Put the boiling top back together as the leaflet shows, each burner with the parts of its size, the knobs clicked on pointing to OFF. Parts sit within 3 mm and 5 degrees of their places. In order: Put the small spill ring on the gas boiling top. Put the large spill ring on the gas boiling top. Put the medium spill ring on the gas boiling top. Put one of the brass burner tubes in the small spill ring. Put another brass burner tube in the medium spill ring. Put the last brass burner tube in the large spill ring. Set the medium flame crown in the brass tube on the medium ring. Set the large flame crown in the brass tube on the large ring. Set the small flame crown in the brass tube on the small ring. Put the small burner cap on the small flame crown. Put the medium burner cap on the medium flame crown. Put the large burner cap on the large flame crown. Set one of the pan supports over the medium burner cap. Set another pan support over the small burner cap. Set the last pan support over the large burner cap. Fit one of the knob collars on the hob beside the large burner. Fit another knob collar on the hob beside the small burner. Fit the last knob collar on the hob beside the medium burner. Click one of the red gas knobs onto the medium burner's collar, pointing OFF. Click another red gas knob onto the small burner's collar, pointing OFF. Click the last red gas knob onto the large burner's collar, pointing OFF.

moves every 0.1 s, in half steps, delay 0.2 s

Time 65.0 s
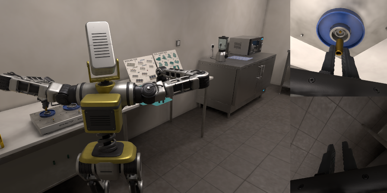C522 R527642566499600501400499503016e576586513 L321651577464591518455500411014e321579501

L502522500
L500518500
L500516500
hold
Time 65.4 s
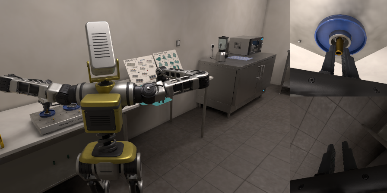C522 R527642566499600501400499503016e576586513 L321657577464591518455500411014e321582503

L500502500
hold
hold
L500502500500500500516
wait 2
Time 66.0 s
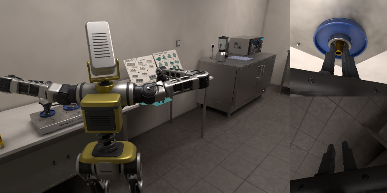C522 R527642566499600501400499503016e576586513 L321658577464591518455500411014e321582503

hold
L500488500
L502468500
L514454500496500492500
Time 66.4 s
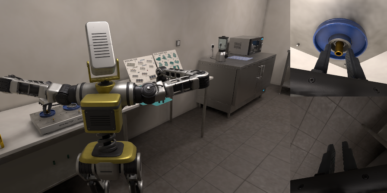C522 R527642566499600501400499503016e576586513 L321658577464591518455500411030e321582503

L534452502490500480500
L546458504486500472500
L552466504484500468500
L550472504484500470500
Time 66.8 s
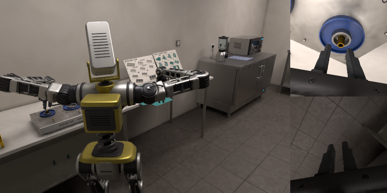C522 R527642565499600501400499503016e576586513 L325650577470594515455500411030e321581502

L544478504486500474500
L534484502488498480500
L522490500492498486500
L514494500496500492500
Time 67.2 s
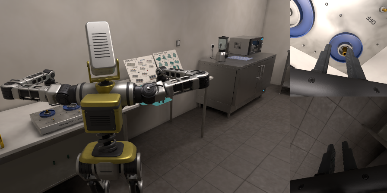C522 R527642566499600501400499503016e576586513 L337643578494600503455500411030e320599509

hold
hold
hold
hold
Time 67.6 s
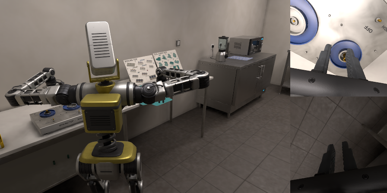C522 R527642566499600501400499503016e576586513 L339641578499600500455500411030e320603511

B500500497
B500500490
B500500479
B500500468
L502500500 B500500458
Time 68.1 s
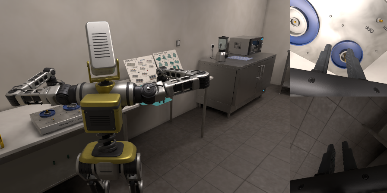C522 R528642564499600501400499505016e577586508 L341641581499600500453500412030e321603515

R502500498 L502500502 B500500450
B500500442
B500500435
L502500500 B500500429
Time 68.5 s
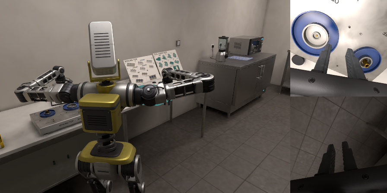C522 R537642554499600501401499517016e579586495 L353641592499600500443500418030e325604528

B500500425
B500500423
B500500423
B500500425
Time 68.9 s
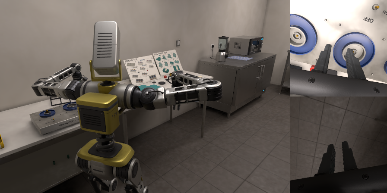C522 R551642530499600501409499541016e576586458 L382641613499600500425500434030e341605561

B500500427
B500500431
B500500436
B500500443
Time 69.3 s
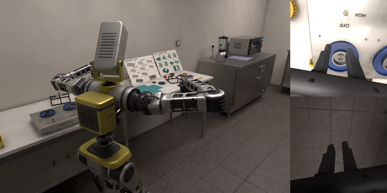C522 R558642509500600501419499558016e570586437 L410641623499600500413500450030e356605579

B500500452
L498500500 B500500461
B500500471
R500500502 B500500481
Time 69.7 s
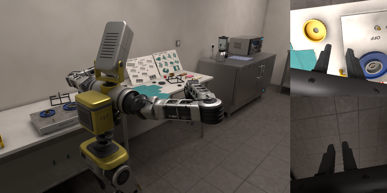C522 R560642489500600501430499572016e559586416 L435641628499600501406500467030e374605594

hold
R500500502 L498500502
hold
hold
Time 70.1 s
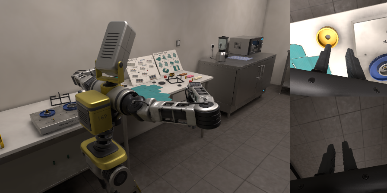C522 R560642482500600501435499576016e555586410 L443641629499600501404500473030e380604598

hold
B501500500
B504500500
B510500500
B516500500
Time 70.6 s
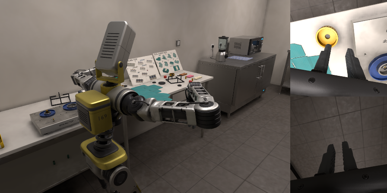C522 R560642482500600501435499576016e555586410 L443641629500600501404500473030e381603598

B521500500
B526500500
B531500500
B536500500
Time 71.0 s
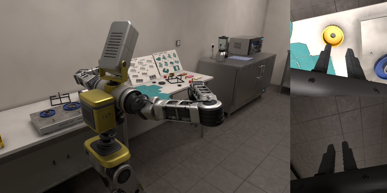C522 R566642487500600501435499576016e562586416 L449641634500600501404500473030e387603604

B540500500
B544500499
B549500499
B553500500
